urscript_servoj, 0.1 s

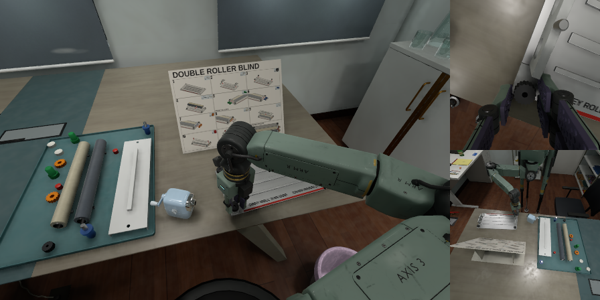R joints 69 96 -92 134 -87 85 25, 573 -15 791, 0 -1 -100, 64 -77 1, 29. Torso joints 611. Base. Head 2 45. Camera 238 3 1344, 71 2 -70, 3 -100 0
servoj([1.2080, 1.6821, -1.5972, 2.3385, -1.5148, 1.4788, 0.4333])
rq_move(194)
set_torso([0.611])
set_base([0.000, 0.000, 0.0000])
set_head([0.0313, 0.7801])

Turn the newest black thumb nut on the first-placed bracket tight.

servoj([1.2109, 1.6801, -1.5964, 2.3377, -1.5140, 1.4770, 0.4249])
set_head([0.0335, 0.7812])
